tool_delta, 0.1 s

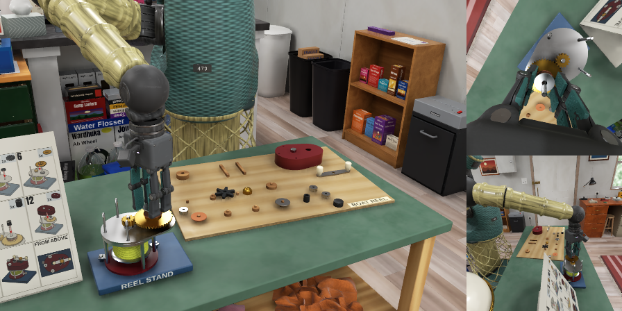R -153 486 820, 0 100 0, -76 0 65, 35. Camera 631, 1 42 91, 100 -2 0

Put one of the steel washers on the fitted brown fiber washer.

R499500506500500500495
